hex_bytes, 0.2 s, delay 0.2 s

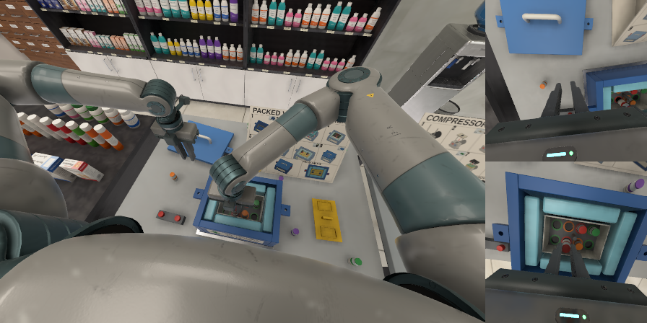R -28 581 167, 0 100 0, 98 0 -19, 20. L -208 518 348, 0 100 0, 98 0 -19, 24. Base. Camera 696, 0 85 53, 100 0 0

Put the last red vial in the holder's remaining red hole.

7F881280C800800800EAC800800800800800800D0F800800800
